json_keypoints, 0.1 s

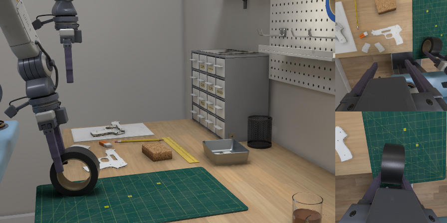R 481 17 81, 17 -3 -98, -18 -98 0, 48. L 518 254 266, 0 0 -100, 0 -100 0, 80. Camera 504 -1028 409, 23 95 -20, 97 -23 -2
{"right": {"points": [460.4, 20.7, 199.5, 487.1, 50.8, 81.4, 475.2, -16.2, 81.2]}, "left": {"points": [518.2, 253.6, 385.9, 518.1, 203.6, 265.9, 518.1, 303.6, 265.9]}}

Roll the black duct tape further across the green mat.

{"right": {"points": [440.0, 24.8, 188.1, 466.5, 53.4, 69.9, 454.8, -11.5, 70.0]}, "left": {"points": [518.0, 253.5, 386.0, 518.1, 203.6, 265.9, 518.1, 303.6, 266.0]}}
